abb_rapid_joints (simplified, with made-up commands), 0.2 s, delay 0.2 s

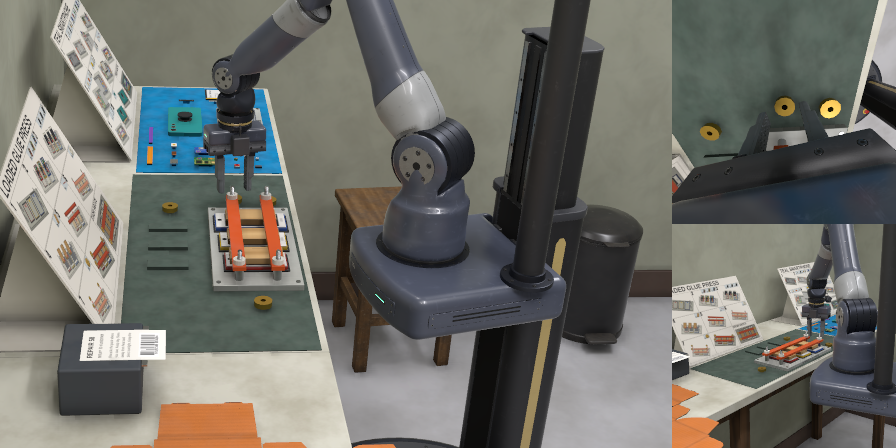R joints 54 38 97 0 46 -143, 305 -333 40, -1 1 -100, -100 1 1, 43. Torso joints 513. Base. Camera 871 1489 900, -36 -82 -44, -93 36 7
MoveAbsJ [53.7,37.7,97.2,-0.1,45.8,-143.2], v10, fine, tool0;
g_MoveTo 42.5;
Set_torso [512.7];
Set_base [0.0,0.0,0.0];

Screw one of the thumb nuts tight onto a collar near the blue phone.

MoveAbsJ [53.9,39.9,97.6,0.1,43.3,-135.9], v80, fine, tool0;
Set_base [0.0,0.1,0.0];
